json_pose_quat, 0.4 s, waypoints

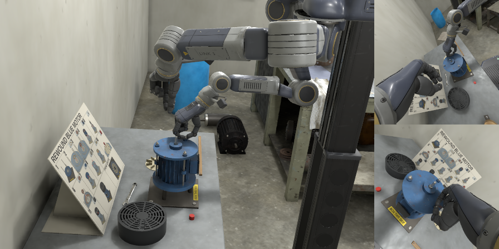R 397 -61 192, 4 1 -100, 95 32 4, 0, tips 18 35 107, 19 55 109, 7 45 63, -10 43 56, -22 42 51. L 446 195 423, 0 0 -100, -16 99 0, 3, tips 15 -38 125, 23 -55 125, 6 -56 125, -10 -40 66, -21 -39 59. Base. Camera 406 1308 898, -1 -90 -43, -100 -2 5
{"right": {"position": [0.397, -0.061, 0.192], "rotation": [0.013, 0.584, 0.811, 0.018], "gripper": 0.000, "thumb": [0.018, 0.035, 0.107], "index": [0.019, 0.055, 0.109], "middle": [0.007, 0.045, 0.063], "ring": [-0.010, 0.043, 0.056], "little": [-0.022, 0.042, 0.051]}, "left": {"position": [0.446, 0.195, 0.423], "rotation": [0.000, 0.079, -0.997, -0.001], "gripper": 0.003, "thumb": [0.015, -0.038, 0.125], "index": [0.023, -0.055, 0.125], "middle": [0.006, -0.056, 0.125], "ring": [-0.010, -0.040, 0.066], "little": [-0.021, -0.039, 0.059]}, "base": [0.000, 0.000, 0.000]}

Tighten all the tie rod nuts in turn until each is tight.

{"right": {"position": [0.398, -0.061, 0.190], "rotation": [0.014, 0.584, 0.811, 0.018], "thumb": [0.023, 0.061, 0.090], "index": [0.025, 0.030, 0.086], "little": [-0.022, 0.042, 0.050]}, "left": {"position": [0.447, 0.195, 0.422], "middle": [0.006, -0.057, 0.125]}}
